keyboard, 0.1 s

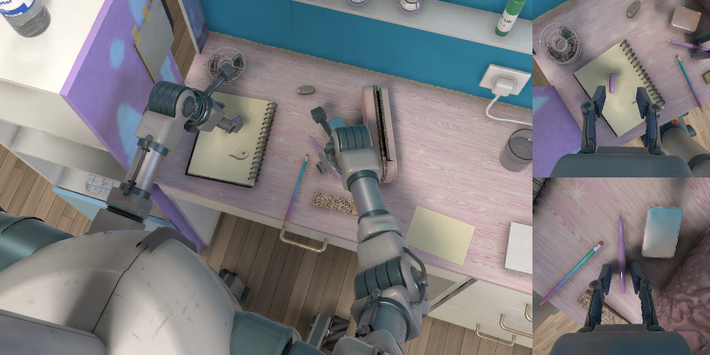R 49 1214 472, -14 97 21, 85 1 52, 32. L -171 1117 546, 32 90 29, 66 1 -75, 50. Base. Camera 1232, -7 94 34, 100 8 0

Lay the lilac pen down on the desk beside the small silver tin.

R> r3 s1
